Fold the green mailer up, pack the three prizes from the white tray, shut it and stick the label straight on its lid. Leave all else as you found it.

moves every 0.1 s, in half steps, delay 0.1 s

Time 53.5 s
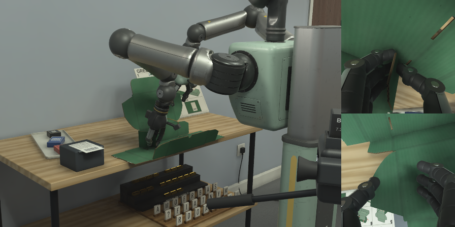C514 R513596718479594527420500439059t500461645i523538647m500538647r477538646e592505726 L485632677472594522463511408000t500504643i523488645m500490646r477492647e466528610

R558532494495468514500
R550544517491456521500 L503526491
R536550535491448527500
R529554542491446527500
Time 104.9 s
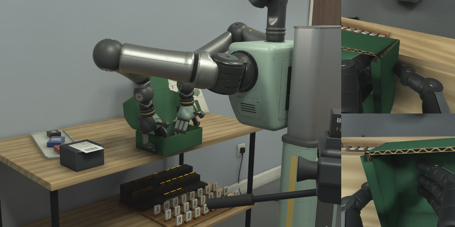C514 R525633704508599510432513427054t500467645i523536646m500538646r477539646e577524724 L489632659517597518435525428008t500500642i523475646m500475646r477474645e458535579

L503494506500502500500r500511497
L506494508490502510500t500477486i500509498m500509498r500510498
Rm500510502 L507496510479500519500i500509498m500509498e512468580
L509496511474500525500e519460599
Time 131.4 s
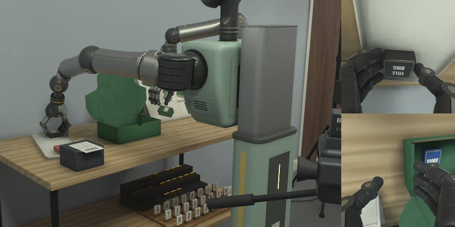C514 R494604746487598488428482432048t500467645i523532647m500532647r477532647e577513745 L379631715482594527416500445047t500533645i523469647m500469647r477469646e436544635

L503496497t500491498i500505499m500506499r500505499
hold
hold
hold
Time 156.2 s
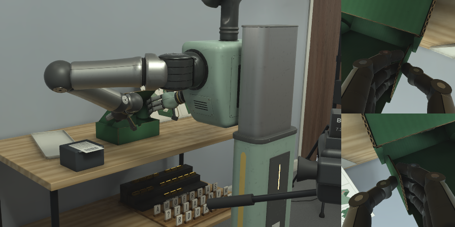C514 R483609734418540541446471421000t500492644i523505646m500507647r477509648e604555752 L447609698462540583419528449000t500513643i523499644m500498646r477495647e420552581

hold
Rt500509497i500497499m500493497r500488495
R503500503t500503499i500499500m500497499r500495498
R504500504t500499500i500501500m500501500r500501500
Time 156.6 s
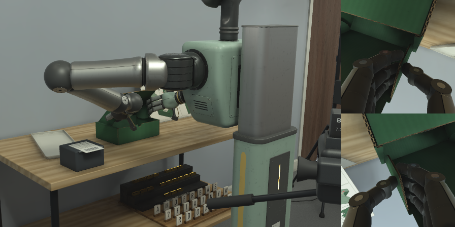C514 R483609734418540541447471421000t500492644i523505646m500507647r477509648e604555752 L447609698462540583419529449000t500513644i523499644m500498646r477495647e420552581

hold
Rt500499500i500501500 L501498499
Rt500499500i500502500m500501500r500499499
Rt500497500i500503500m500502500r500500499
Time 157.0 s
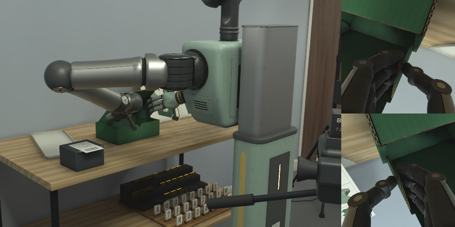C514 R483609735418540541446471421002t500490644i523506646m500509647r477513649e605555752 L447608698462540584419529449000t500513644i523499644m500498646r477496647e420552581

Rt500492500i500508500m500508499r500505498
Rt500487501i500511501m500510500r500508498
Rt500491501i500510501m500508500
Rt500495500r500504499
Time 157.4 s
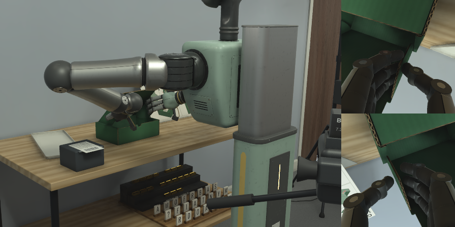C514 R483610735418540541446471421017t500482645i523514646m500516647r477518647e604555752 L447608698462540584419529449000t500513644i523499644m500498646r477496647e420552581

R503498497t500499500r500500501
R508494491t500497500i500505500m500504500r500502500 Lt500492498i500503499
R518488487t500493500i500507500m500507500r500506500
R531478485497500497500t500492500i500508500m500508500r500507500
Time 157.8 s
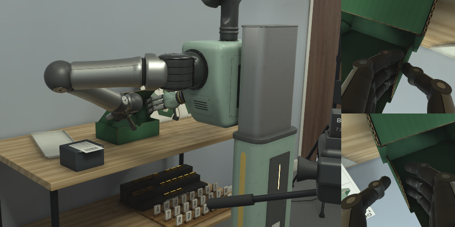C514 R484609734418540541447471421024t500478645i523520647m500520647r477521647e605555752 L447608698462540584419529449000t500514644i523499644m500498646r477496647e420552581

R541472486494500492500t500494500
R539470493497494486500e534438496
R534472505501486479500r500501500e528430494
R530474512505482474500e525434488
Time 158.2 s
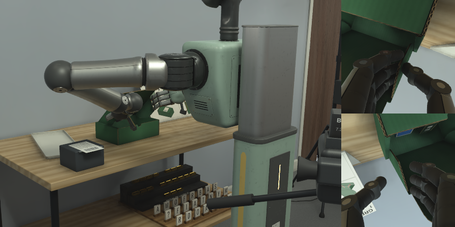C514 R492603732419546537447473419038t500472645i523527647m500527647r477527647e612548751 L447608698462540583419529449000t500514644i523499644m500498646r477496647e420552581

R524476518511476469500
R517476519518470467500
R515474519520466467500
R513472518520464464500
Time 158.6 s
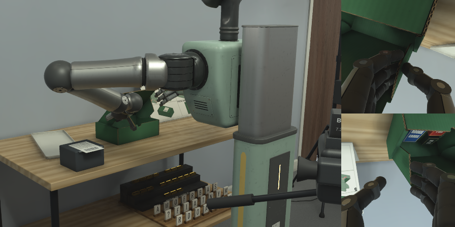C514 R497598736425560527461492408038t500471645i523527647m500527647r477527647e617536749 L447608698462540583419529449000t500514644i523499644m500498646r477496647e420552581

R507468515519464466500
R500464511518466467500
R493458507516466466500
R483450506513464463500e436430494
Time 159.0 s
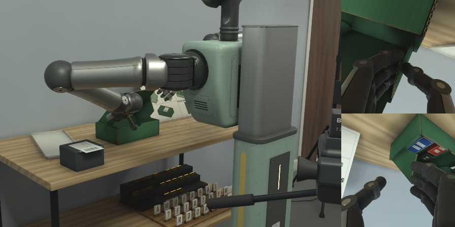C514 R498592739436575518487512402038t500471645i523527647m500527647r477527647e616528748 L447608698462540583419529449000t500514644i523499644m500498646r477496647e420552581

R475444501509464462500e422424489
R467442496508464463500e409424482
R463448487508464463500
R458460477508462463500e389428466
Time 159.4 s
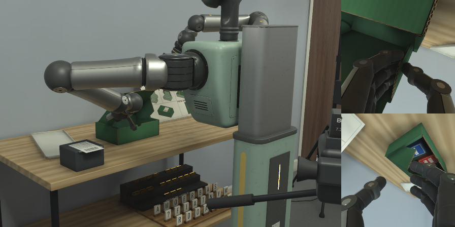C514 R492580740455589509518519403038t500471645i523527647m500527647r477527647e601512745 L447608698462540583419529449000t500514644i523499644m500498646r477496647e420552581

R448478464508460466500e379436456
R445494456509462467500
R444504449511460469500 Li500504498m500510495r500514492
R442508448509460473500
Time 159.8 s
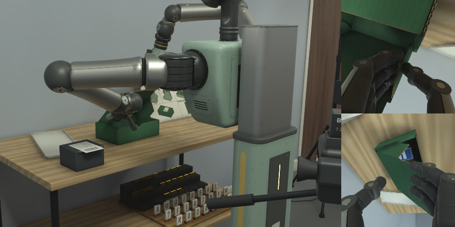C514 R482577732478597504550515415038t500471645i523527647m500527647r477527647e576499737 L447608698462540583419529449000t500514644i523499644m500498646r477496647e420552581

R448516453507466476500
R457522461505474480500
R471524475504486490500
R487524488503496497500
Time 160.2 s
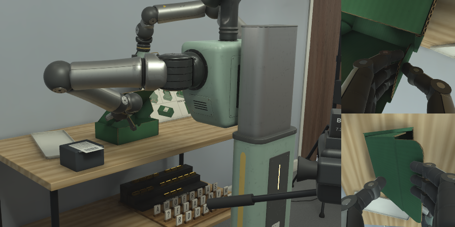C514 R471581722494600506570508429038t500471645i523527647m500527647r477527647e552496724 L447608698462540584419529449000t500514644i523499644m500498646r477496647e420552581

R496520496
R497516497
hold
hold
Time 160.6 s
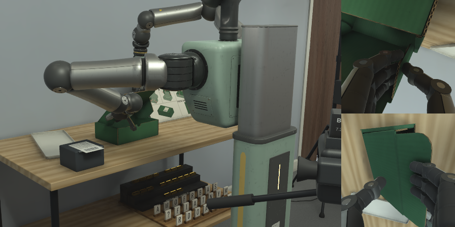C514 R469585721494600506571509430038t500471645i523527647m500527647r477527647e548498722 L447609698462540583419529449000t500514644i523499644m500498646r477497647e420552581

R504500498
hold
Lt500495498i500503498m500507496r500510495
R503500500 L501496499t500498500i500501500m500502499r500503499
